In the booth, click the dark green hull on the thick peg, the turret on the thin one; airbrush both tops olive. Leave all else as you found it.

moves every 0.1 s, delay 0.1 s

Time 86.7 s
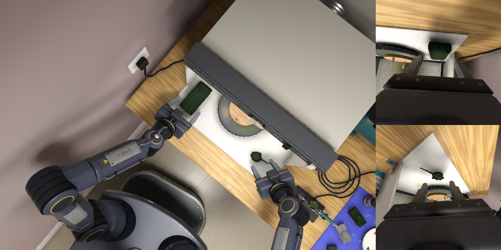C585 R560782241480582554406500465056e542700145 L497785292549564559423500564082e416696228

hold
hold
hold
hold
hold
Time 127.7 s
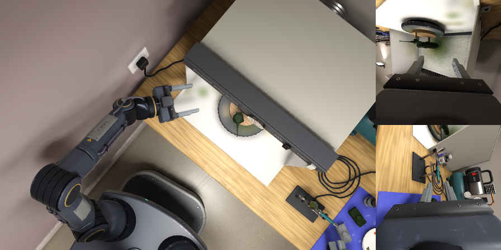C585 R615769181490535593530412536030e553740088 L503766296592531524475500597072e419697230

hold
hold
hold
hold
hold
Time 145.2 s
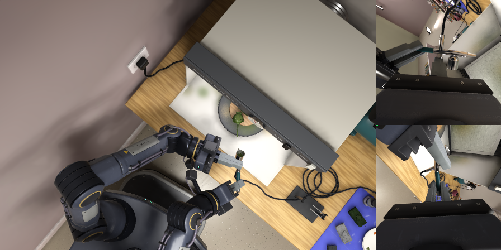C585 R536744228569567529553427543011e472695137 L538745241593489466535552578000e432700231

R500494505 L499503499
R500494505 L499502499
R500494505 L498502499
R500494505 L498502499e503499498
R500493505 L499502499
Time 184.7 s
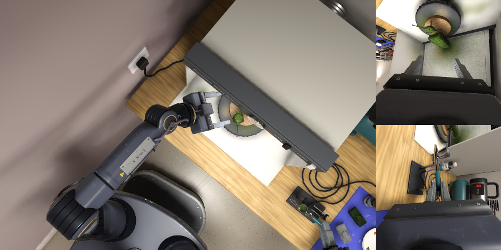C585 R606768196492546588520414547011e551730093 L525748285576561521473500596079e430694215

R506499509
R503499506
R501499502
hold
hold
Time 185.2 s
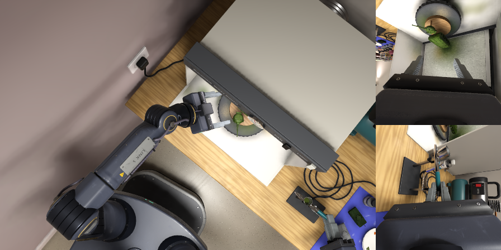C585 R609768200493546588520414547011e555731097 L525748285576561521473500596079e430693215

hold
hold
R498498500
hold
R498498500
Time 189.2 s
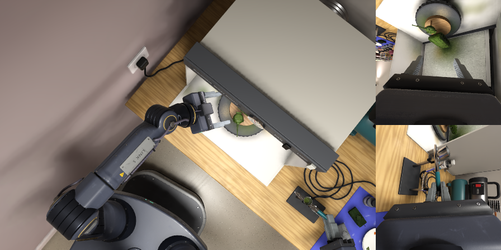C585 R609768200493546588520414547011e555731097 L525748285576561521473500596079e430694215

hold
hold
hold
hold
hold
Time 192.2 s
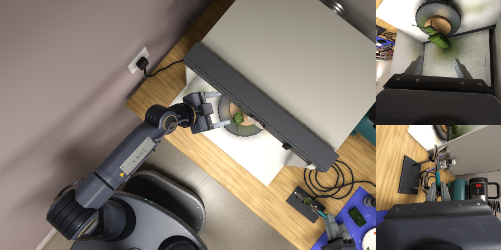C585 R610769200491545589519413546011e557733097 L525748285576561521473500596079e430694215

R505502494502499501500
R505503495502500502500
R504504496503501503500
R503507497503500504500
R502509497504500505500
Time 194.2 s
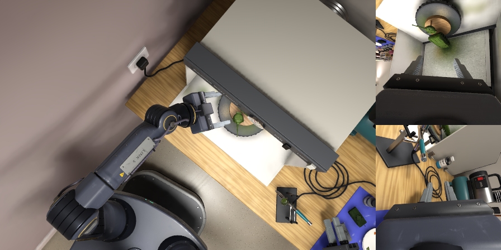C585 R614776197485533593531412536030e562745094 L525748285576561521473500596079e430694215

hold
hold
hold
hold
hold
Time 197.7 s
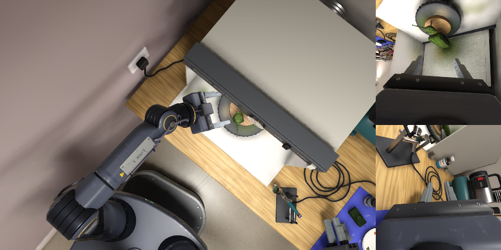C585 R614776197485533593531412536030e562745094 L525748285576561521473500596079e430694215

hold
hold
hold
hold
hold
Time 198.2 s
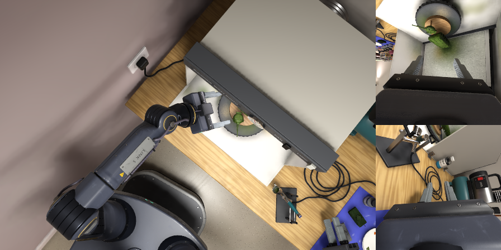C585 R614776197485533593531412536030e562745094 L525748285576561521473500596079e430694215

hold
hold
hold
hold
hold
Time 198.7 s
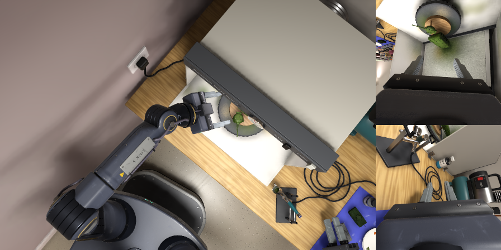C585 R614776197485533593531412536030e562745094 L525748285576561521473500596079e430694215

hold
hold
hold
hold
hold
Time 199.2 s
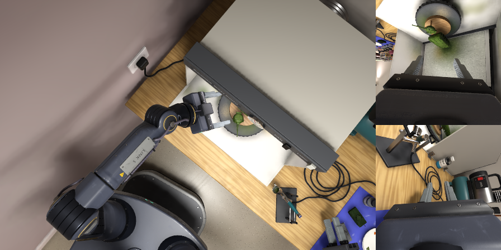C585 R614776197485533593531412536030e562745094 L525748285576561521473500596079e430694215

hold
hold
hold
hold
hold
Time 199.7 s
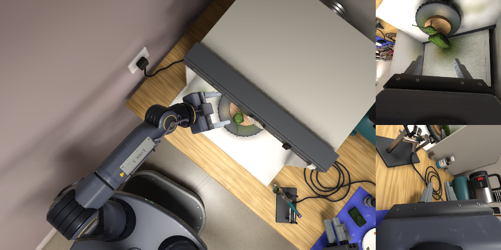C585 R614776197485533593531412536030e562745094 L525748285576561521473500596079e430694215

hold
hold
hold
hold
hold
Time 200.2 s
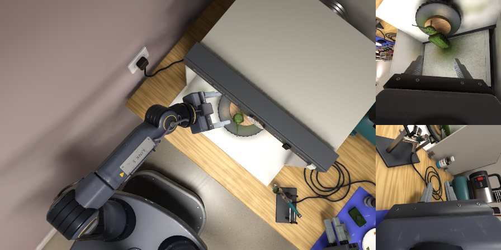C585 R614776197485533593531412536030e562745094 L525748285576561521473500596079e430694215

hold
hold
hold
hold
hold
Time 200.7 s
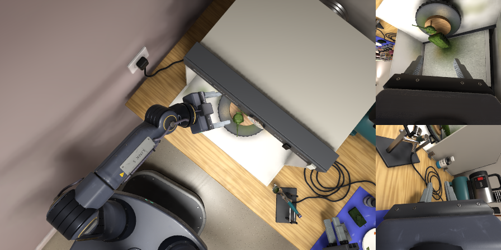C585 R614776197485533593531412536030e562745094 L525748285576561521473500596079e430694215

hold
hold
hold
hold
hold
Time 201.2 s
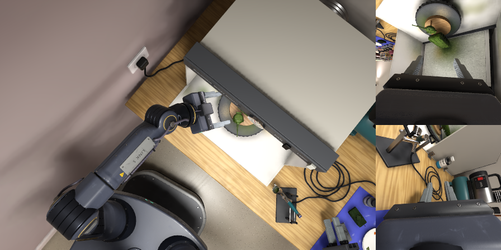C585 R614776197485533593531412536030e562745094 L525748285576561521473500596079e430694215

hold
hold
hold
hold
hold
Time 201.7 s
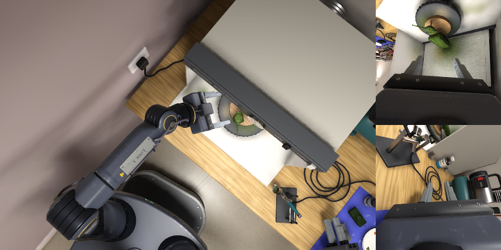C585 R614776197485533593531412536030e562745094 L525748285576561521473500596079e430694215

hold
hold
hold
hold
hold
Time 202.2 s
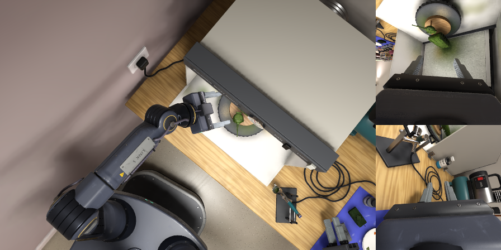C585 R614776197485533593531412536030e562745094 L525748285576561521473500596079e430694215

hold
hold
hold
hold
hold
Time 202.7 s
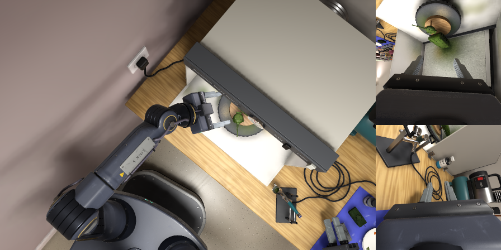C585 R614776197485533593531412536030e562745094 L525748285576561521473500596079e430694215

hold
hold
hold
hold
hold
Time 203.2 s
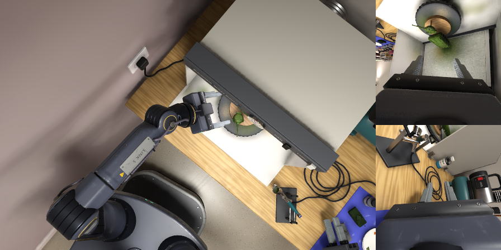C585 R614776197485533593531412536030e562745094 L525748285576561521473500596079e430694215

hold
hold
hold
hold
hold
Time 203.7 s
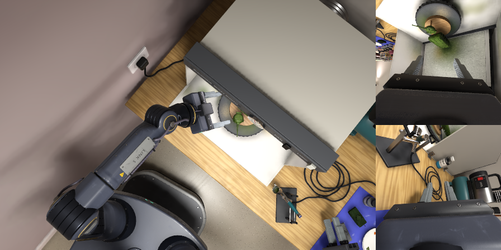C585 R614776197485533593531412536030e562745094 L525748285576561521473500596079e430694215

hold
hold
hold
hold
hold
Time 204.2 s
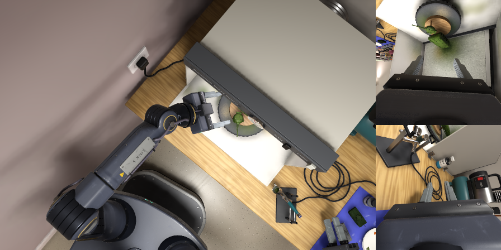C585 R614776197485533593531412536030e562745094 L525748285576561521473500596079e430694215

hold
hold
hold
hold
hold
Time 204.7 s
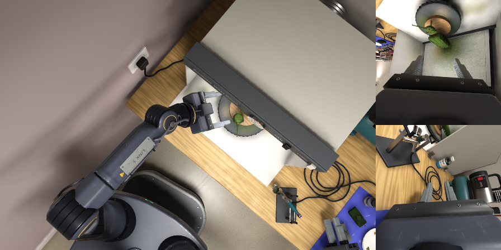C585 R614776197485533593531412536030e562745094 L525748285576561521473500596079e430694215

hold
hold
hold
hold
hold
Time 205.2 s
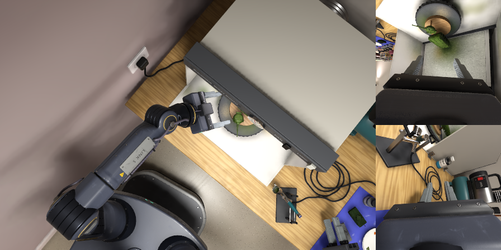C585 R614776197485533593531412536030e562745094 L525748285576561521473500596079e430694215

hold
hold
hold
R498498500499501500500 L501500496500501500460
R496497501497502500500 L503502490500501500460
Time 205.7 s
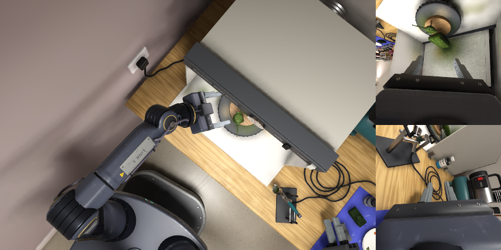C585 R614776197485533593531412536030e562745094 L525748285576561521473500596079e430694215

R493496501495503499500 L507504481500502499460
R491495502492505499493 L511506473500504498500
R488493502489507500500 L515509464500505498500
R486492503486509500500 L518511457501506497461
R484492503485510500500 L520512452501507497500
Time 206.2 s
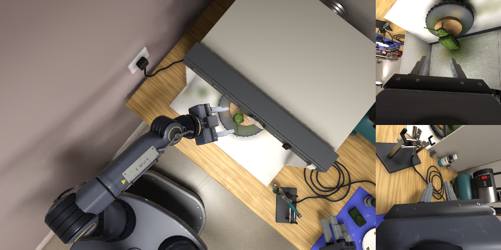C585 R611774198493544589533416544030e557734095 L530751274578560517478500598053e429693212

R484492503485509500500 L520512452500506497500
R484491503485509500500 L521512451500506497500
R484490503484510500500 L521512449500507497500
R483490502484510500500 L520512450500507497500
R483491502485510500500 L520512452500507497500
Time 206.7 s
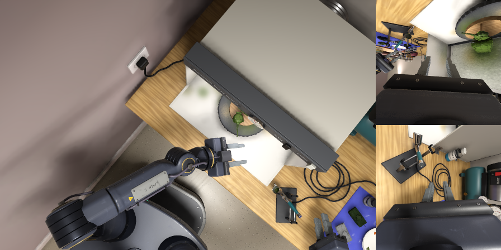C585 R603769200508568573543431559023e540708109 L542758247583556508490500600039e430692210

R483492502485509500500e471476529 L520512452500507497500
R484493502485509500500 L518511456500506497500
R484491501485509500500 L517509460501505497500e509506518
R483490502485509500500 L513507468501504498500e508508525
R483489502485510500500 L508505478500503499500e505510529
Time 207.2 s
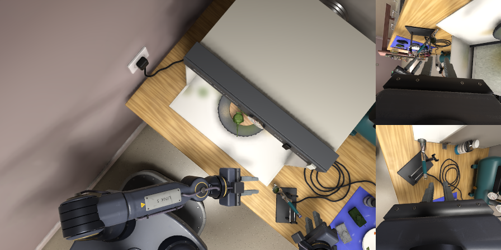C585 R595766201519585549554450567023e527697121 L553765223586551499501500600028e436695214

R483489502485510500500 L505502486500503499500e502510527
R482489501485510500500 L502499493e500507518
R482489501485510500500 Le500503507
R485493501486509500500
R488497501488508500500 L499499499500500499500
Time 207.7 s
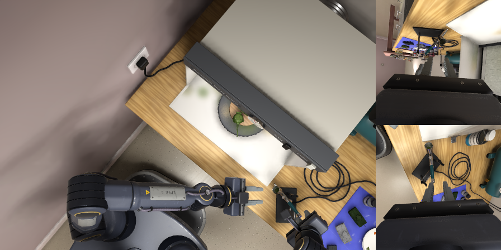C585 R586760202525595519567469568023e527695127 L556767217586551496505500600028e437698225

R491504501491506500500 Le500500500
R496509500494504500500
R500513500496502500500
R502513500
R501511499
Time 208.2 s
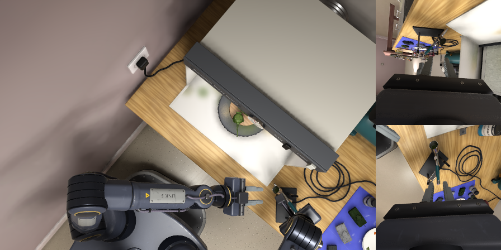C585 R583763202526597502573479565023e526694136 L556766217587550496505500600028e437699225

R500507499
hold
R500500500
hold
R499499500
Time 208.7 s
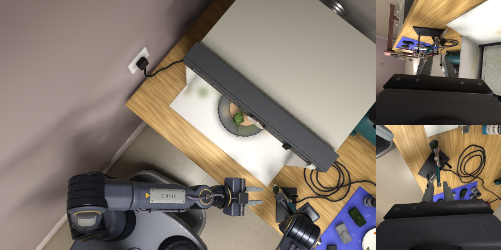C585 R584767202526597501573480565023e526693138 L556766217587550496505500600028e437699225

hold
hold
hold
hold
hold
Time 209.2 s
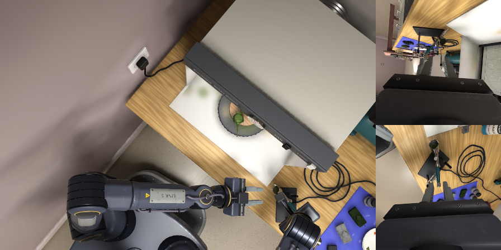C585 R584767202526597501573479565023e526693138 L556766217587550496505500600028e437699225

hold
hold
hold
hold
hold
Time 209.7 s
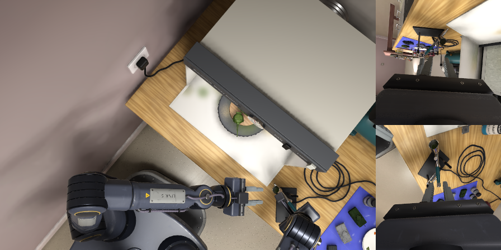C585 R584767202526597501573479565023e526693138 L556766217587550496505500600028e437699225

hold
hold
hold
R499501500
R500504500
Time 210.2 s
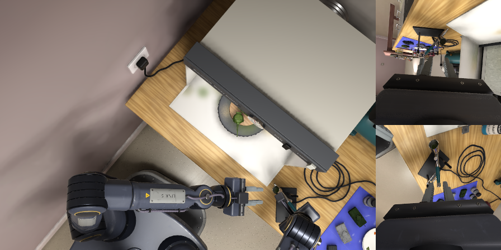C585 R584767202526597501573479565023e526693138 L556766217587550496505500600028e437699225

R501508499
R502511499500501500500
R503513500
R503514500500501500500
R502512500
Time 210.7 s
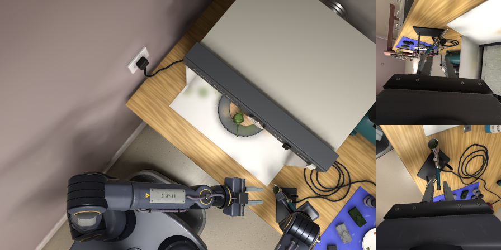C585 R586772202526597501574480564023e526693141 L556766217587550496505500600028e437699225

R501509500
R500506499
R500503499
hold
hold
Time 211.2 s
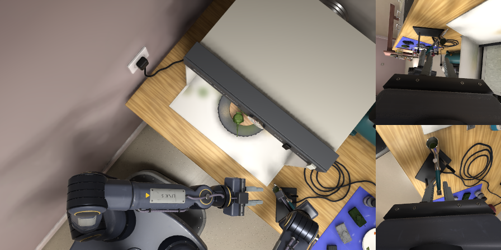C585 R587777202526597501574480564023e526693143 L556766217587550496505500600028e437699225

R499499500500500500477
hold
hold
hold
hold
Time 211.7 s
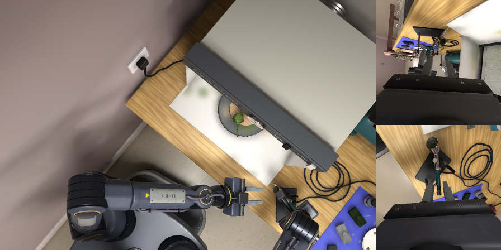C585 R587777202526597501574480564023e526693144 L556766217587550496505500600028e437699225

hold
hold
R499497500
R499496500
R499494500
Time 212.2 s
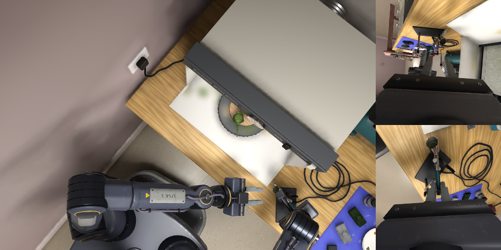C585 R587777202526597501574480564011e526693144 L556766217587550496505500600028e437699225

R499493499501500501500
R500491498502501503500
R501489498503501506500
R501489497505502509500
R502490496506502511500
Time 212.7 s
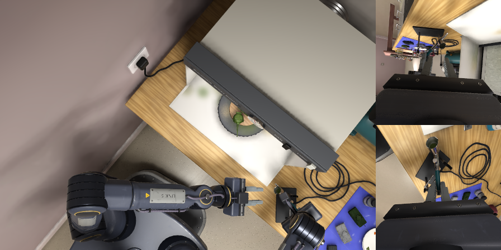C585 R587773202521598503576482563011e527693142 L556766217587550496505500600028e437699225

R503490495507503512500 L500501500e502502505
R503491496508503513500 L503502500e504506512
R503491497508502514500 L508505500e509510515
R504492497507501515500 L512508499e513512513
R505492496506501515500 L516511498e519514513
